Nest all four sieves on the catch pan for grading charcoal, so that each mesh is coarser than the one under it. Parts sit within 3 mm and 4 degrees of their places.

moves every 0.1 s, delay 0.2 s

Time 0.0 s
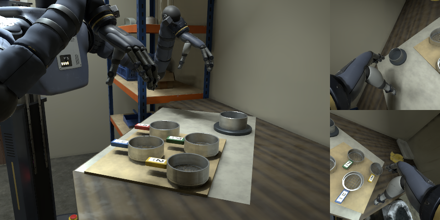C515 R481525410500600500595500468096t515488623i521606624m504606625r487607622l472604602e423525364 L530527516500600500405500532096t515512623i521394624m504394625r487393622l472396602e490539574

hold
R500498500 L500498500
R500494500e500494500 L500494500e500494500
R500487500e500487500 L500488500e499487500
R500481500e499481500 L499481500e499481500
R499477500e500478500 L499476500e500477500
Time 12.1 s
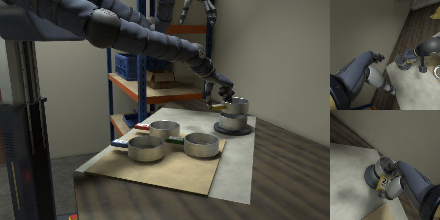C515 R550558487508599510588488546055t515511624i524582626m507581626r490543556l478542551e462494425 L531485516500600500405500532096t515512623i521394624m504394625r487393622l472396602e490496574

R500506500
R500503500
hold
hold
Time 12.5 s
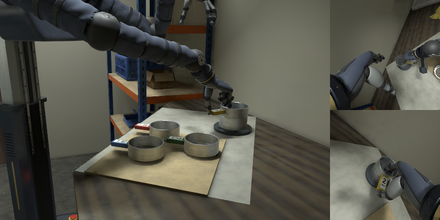C515 R550562487508599510588488546055t515511624i524582626m507581626r490543556l478542551e462496427 L531485516500600500405500532096t515512623i521394624m504394625r487393622l472396602e490496574

hold
Rt501513499i499494500m499494499
Rt500501500i500500501m500499500
Rt500499500i500501500m500502500
Rt500498500i500503500m500503500
Rt500497500i500504500m500504500
Rt500493500i500507500m500507500r500499502l500499501
Rt500492500i500507500m500508500r501496504l500500503
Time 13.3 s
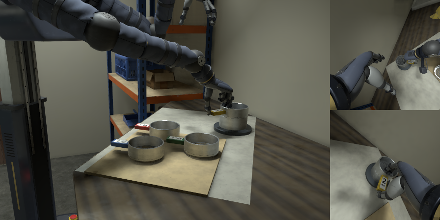C515 R550562487509599510588488546061t515508624i524584626m507584626r490543556l478542551e462496427 L531485516500600500405500532096t515512623i521394624m504394625r487393622l472396602e490496574

Rr500499505l500499504
Rt500498500r500499503l501497504
Rr500501504l501498505
Ri500500499m499500499
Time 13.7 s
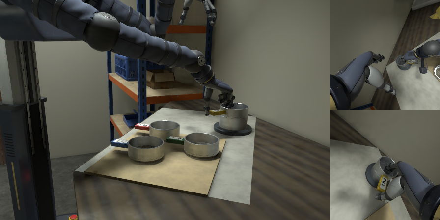C515 R550562487509599510588488546077t515501624i524592626m507592626r490541560l478541554e462496427 L531485516500600500405500532096t515512623i521394624m504394625r487393622l472396602e490496574

Rr500501503
Rr500500502l500500502
hold
Rr500499501
R499495500r500499501
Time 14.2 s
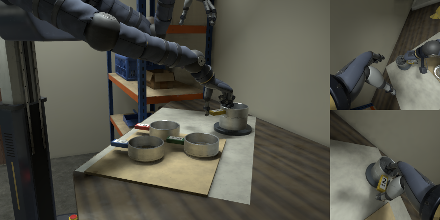C515 R550562487509599510588488546076t515501624i524592625m506592625r490541565l478539560e462496427 L531485516500600500405500532096t515512623i521394624m504394625r487393622l472396602e490496574

R499485500
R494474498500503500500
R482467496500507500500
R467472494500511500500
R454485492500515501500
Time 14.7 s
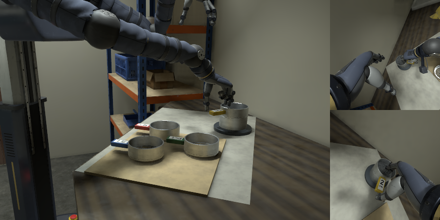C515 R549556487509599510589488544076t515501624i524592625m506592625r490540566l478539560e462494423 L531485516500600500405500532096t515512623i521394624m504394625r487393622l472396602e490496574

R446496491500518501500e480517470
R444500491500519501500e479519477
R445503491500519501500e479521484
R445506491500519501500e478523490
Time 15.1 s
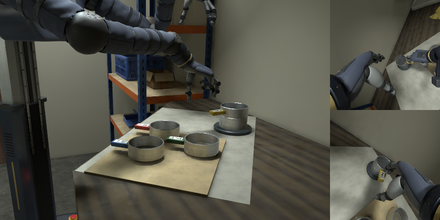C515 R531548484511599508596487525076t515501624i524592625m506592625r490540566l478539560e456498408 L530485516500600500405500532096t515512623i521394624m504394625r487393622l472396602e490496574

R445509491500519501500e478524494
R446512491500519501500e478524498
R447516492499518501500e478524502
R450517492499517501500e478524504
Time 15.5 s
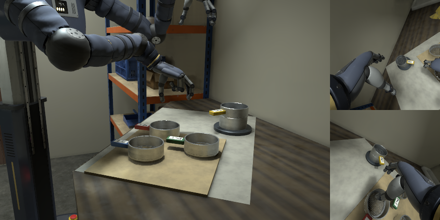C515 R508550479513599506599487497076t515501624i524592625m506592625r490540566l478539560e446507402 L531485516500600500405500532096t515512623i521394624m504394625r487393622l472396602e490496574

R458515494500514501500e481520504
R470512496500510501500
R483508497499506501500 L500500500
R493504499
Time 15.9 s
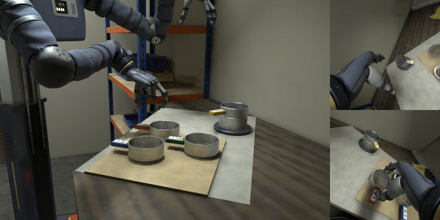C515 R488556475514599503595487473076t515501624i524592625m506592625r490540566l478539560e437517402 L530485516500600500405500532096t515512623i521394624m504394625r487393622l472396602e490496574

hold
hold
hold
R499500500
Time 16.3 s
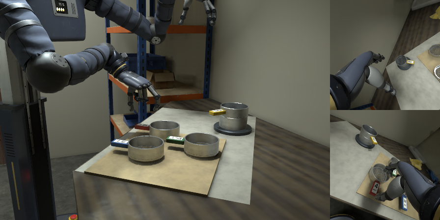C515 R484558475514599502594488468076t515501624i524592625m506592625r490540566l478539560e435519403 L530485516500600500405500532096t515512623i521394624m504394625r487393622l472396602e490496574

hold
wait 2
R500509500
R500519500
R499526500
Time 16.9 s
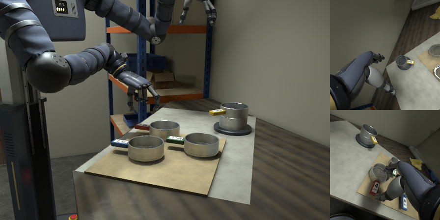C515 R483558475513599502594488468076t515501624i524592625m506592625r490540566l478539560e435519403 L530485516500600500405500532096t515512623i521394624m504394625r487393622l472396602e490496574

R500528500
R500525500e495503500
R500519500
R500510500
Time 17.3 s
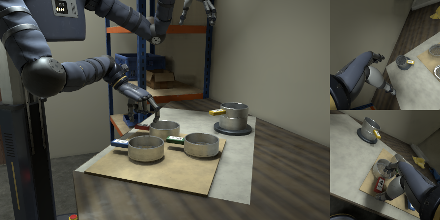C515 R483569475513599501594488468076t515501624i524592625m506592625r490540566l478539560e432521404 L530485516500600500405500532096t515512623i521394624m504394625r487393622l472396602e490496574

hold
hold
Rt500504500i500495500m500496500
Rt500511500i500487500m500488500
Rt500511500i500487500m500488500
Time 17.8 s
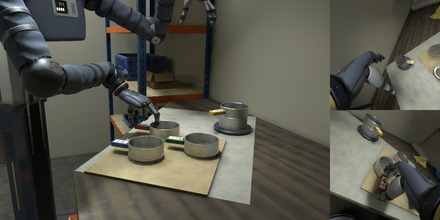C515 R483573475513599501594488468076t515501624i524592625m506592625r490540566l478539560e431522404 L530485516500600500405500532096t515512623i521394624m504394625r487393622l472396602e490496574

Rt500511500i500494500m500490500
Rt500499500i499500500m500500501
Rt501510500i499495500m500496500r500500499l501500499
Rt501522497i499489499m500490498r500500497l501500497
Rt502531494i499484498m500486496
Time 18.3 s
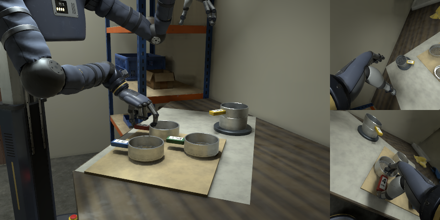C515 R483573475513599501594488468057t515509625i523581625m506581626r490540565l479539559e431522404 L530485516500600500405500532096t515512623i521394624m504394625r487393622l472396602e490496574

Rr500500497l501500497
Rt502531494i499482497m499484496r500500497l501500497
hold
Rt502530494r500500497l500500498
Rt502529495i499484498m500485497l500500498
R500498500t502527496i499485499m500487497r500501497l500500498
R500490500t501526496i499486498l500501498
R500480499t501525496i499486498
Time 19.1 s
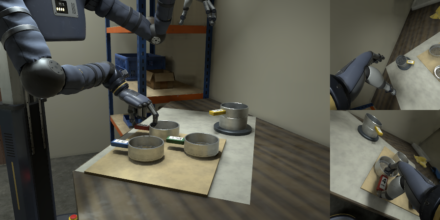C515 R483573475513599501594488468055t515511624i524580625m506580625r490540559l479539554e431522404 L531485516500600500405500532096t515512623i521394624m504394625r487393622l472396602e490496574

R500467499500500500500m499488497r499501499l500501499e509492496
R501457500t502524496i499487498l500501499e513489497
R503451501500499500500t502525496r500501499e516488499
R507450501500497500500e518486500
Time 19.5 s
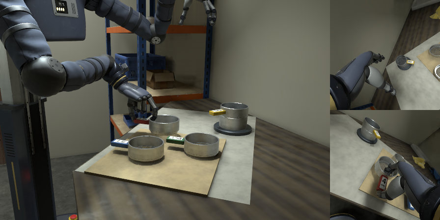C515 R483565475513599502594488468055t515510624i524580625m507580625r490541557l479540552e433520403 L531485516500600500405500532096t515512623i521394624m504394625r487393622l472396602e490496574

R520457503500493500500t502527496m499488497r500501499l500501499e521482499
R533467506500489500500e522478498
R544481507499485500500e520477497
R549491508500483500500e517479497
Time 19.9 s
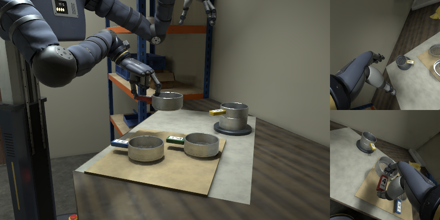C515 R487545475513599503596488473055t515510624i523580625m506580625r490542556l478541551e440514403 L530485516500600500405500532096t515512623i521394624m504394625r487393622l472396602e490496574

R551497508500483499500e515481498
R551499508501482499500e515482501
R551499508501482499500e516482504
R552499508501482499500e517482508
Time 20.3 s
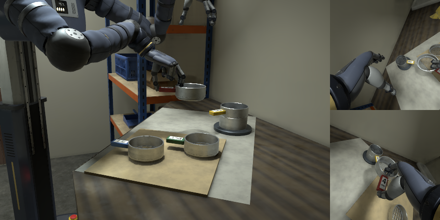C515 R507540479511599505599489496055t515510624i523580625m506580625r490543556l478542550e448505402 L531485516500600500405500532096t515512623i521394624m504394625r487393622l472396602e490496574

R552500509500482499500e518481514
R551500508500482499500e518481518
R548500508501484499500e518482522
R544500506501486498500e516484525
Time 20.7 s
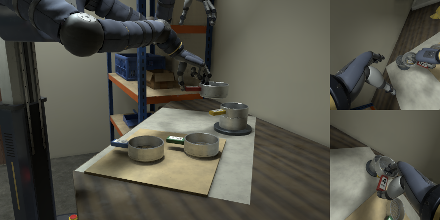C515 R529540483509599508597490523055t515510624i523580625m506580625r490543556l478542550e456497406 L531485516500600500405500532096t515512623i521394624m504394625r487393622l472396602e490496574

R533500505501489498500e512487522
R522499503501493499500e509489516
R510500501500496499500e505493508
hold
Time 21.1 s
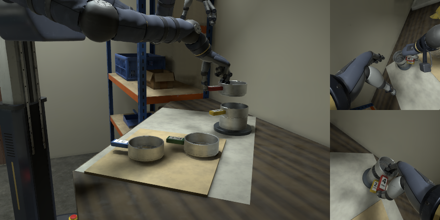C515 R547540487508599510590489543055t515510624i523580625m506580625r490543556l478542550e463489417 L531485516500600500405500532096t515512623i521394624m504394625r487393622l472396602e490496574

hold
hold
hold
hold
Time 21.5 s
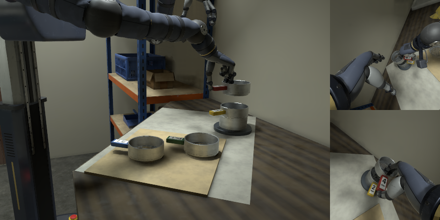C515 R550540487508599510588488546055t515510624i523580625m506580625r490543556l478542550e464487419 L531485516500600500405500532096t515512623i521394624m504394625r487393622l472396602e490496574

hold
R500509500e501500501
R501518500e501500504
R501523500e500504506
R500522500501500499500e499508506
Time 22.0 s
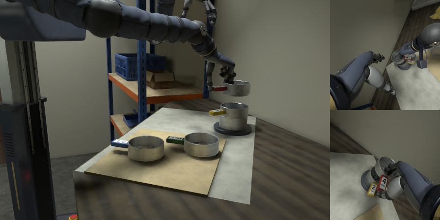C515 R550541487508599510588488546055t515510624i523580625m506580625r490543556l478542550e464487419 L531485516500600500405500532096t515512623i521394624m504394625r487393622l472396602e490496574

R499518501
R500511501
R500508500
R499507499
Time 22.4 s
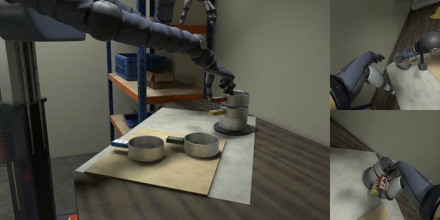C515 R550551487508599511588488546055t515510624i523580625m506580625r490543556l478542550e464490421 L531485516500600500405500532096t515512623i521394624m504394625r487393622l472396602e490496574

R500504499
hold
hold
hold
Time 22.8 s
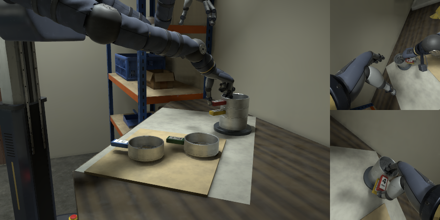C515 R550553487509599511588487546055t515510624i523580625m506580625r490543556l478542550e463491422 L530485516500600500405500532096t515512623i521394624m504394625r487393622l472396602e490496574

R500501500t501514499i500493500m500493499
Rt500501500i500500501m500499500
Rt500499500i500502500m500502500
Rt500498500i500503500m500503500
Rt500497500i500503500m500504500
Rt500493500i500507500m500508500r500499502l500499501
Rt500493500i500509500m500509500r500497503l501498505
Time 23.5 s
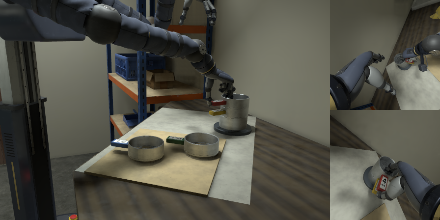C515 R550554487509599511588487546061t515507624i523583626m506583625r490543556l478542550e463491423 L530485516500600500405500532096t515512623i521394624m504394625r487393622l472396602e490496574

Rt500496500r500498506l500499504
Rr500499504l501498504
Rr500500503l501499504
Rr500500502l501499504
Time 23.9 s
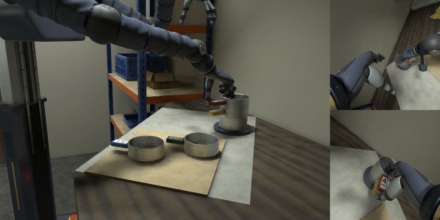C515 R550554487509599511588487546076t515501624i523592626m506592625r490540560l478540555e463491423 L530485516500600500405500532096t515512623i521394624m504394625r487393622l472396602e490496574

Rr500500502
Rr500500502
Rr500500502l500500501
Rr500500502
R500494500
R500484500
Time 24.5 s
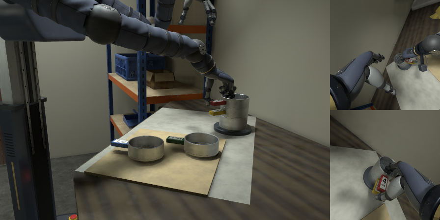C515 R550554487509599511588487546077t515501624i523592626m506592625r490540564l479539559e463491423 L530485516500600500405500532096t515512623i521394624m504394625r487393622l472396602e490496574

R495474494500503501500
R487468486500507501500
R479472477500512500500
R471484469500516500500
